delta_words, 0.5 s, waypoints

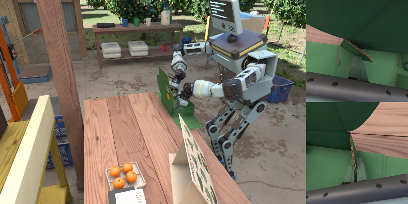R 111 797 1542, -54 73 -42, -60 2 80, 3. L 160 788 1322, -42 89 20, -15 -28 95, 0. Base. Camera 835, 0 48 87, 100 0 0

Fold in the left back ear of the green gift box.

R left 2 down 7 away 2 tipaway 1 tipleft 1 open 1 L right 52 near 78 tipaway 11 cw 2 tipright 12 B500500500
